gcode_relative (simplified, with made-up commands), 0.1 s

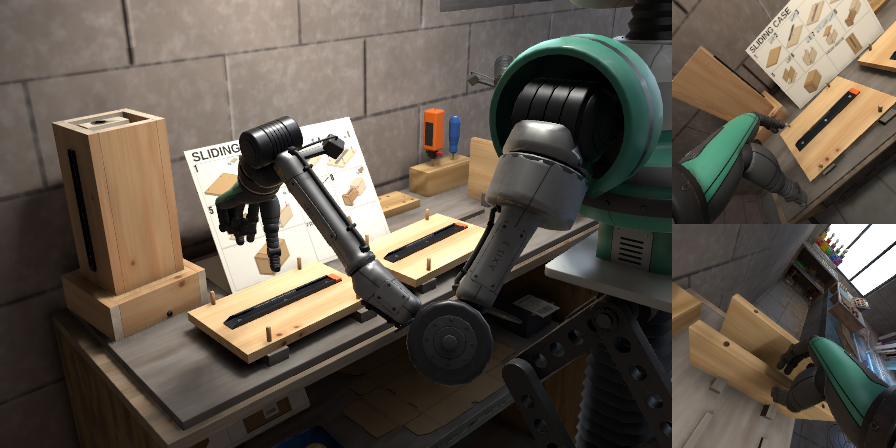R 457 -459 1005, -1 0 -100, -8 -100 0, 27, tips 15 26 124, 23 68 125, 6 68 125, -10 40 66, -21 39 60. L 397 401 1041, 0 0 -100, -97 26 0, 96, tips 15 12 123, 24 -105 124, 7 -106 126, -10 -40 66, -21 -39 59. Base. Camera -333 945 1454, 66 -64 -38, -70 -71 -3

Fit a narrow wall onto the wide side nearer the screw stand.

T1 G91 G1 X0.5 Y-0.1 Z-6.3 A0.0 B0.0 C0.0 S26.7
